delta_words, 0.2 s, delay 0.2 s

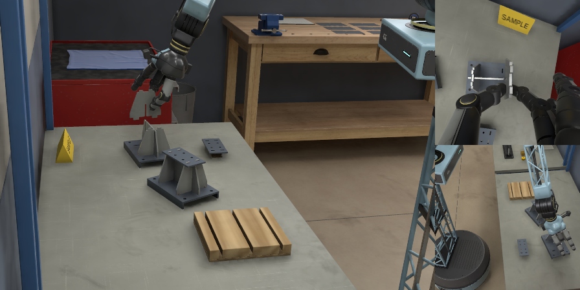R -170 562 1754, -40 92 -3, -40 -15 91, 0, tips 0 -12 174, 30 100 175, 0 8 177, -30 100 175. Camera 722, 2 37 93, 100 -5 0

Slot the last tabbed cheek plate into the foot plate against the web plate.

R right 2 up 1 away 2 tipnear 2 cw 1t500527485i500500500m500461474r500500500
